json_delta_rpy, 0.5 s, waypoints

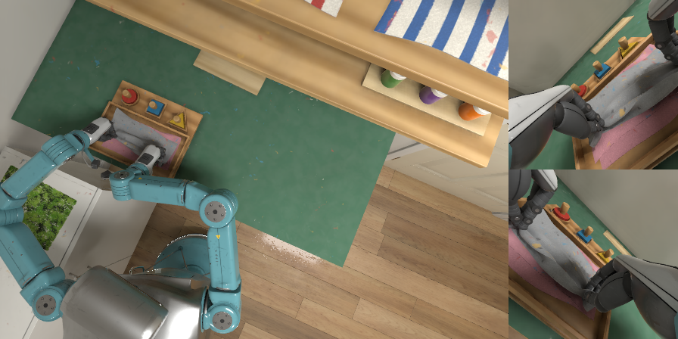R 566 40 896, 0 0 -100, 94 -35 0, 0, tips 16 41 122, 22 55 125, 4 55 124. L 644 204 898, 0 1 -100, -94 35 0, 0, tips 14 -43 123, 23 -44 123, 4 -48 126. Base. Camera 437 -305 1932, 11 0 -99, 6 -100 0

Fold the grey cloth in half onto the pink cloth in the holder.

{"right": {"position": {"x": -3.4, "y": 1.7, "z": -1.7}, "rotation": {"roll": -0.2, "pitch": 0.1, "yaw": 0.4}, "thumb": {"thumb_x": 1.0, "thumb_y": 9.5, "thumb_z": -3.5}, "index": {"index_x": -1.1, "index_y": -8.3, "index_z": -3.6}, "middle": {"middle_x": 0.1, "middle_y": -2.5, "middle_z": -1.5}}, "left": {"position": {"x": -3.4, "y": 1.7, "z": -2.4}, "rotation": {"roll": 0.0, "pitch": 0.0, "yaw": -0.1}, "thumb": {"thumb_x": 3.0, "thumb_y": -11.8, "thumb_z": -5.1}, "index": {"index_x": -2.5, "index_y": 4.0, "index_z": -2.0}, "middle": {"middle_x": 0.5, "middle_y": 4.7, "middle_z": -3.9}}, "base": {"forward": -0.2, "left": -0.7, "turn_left": 0.0}}
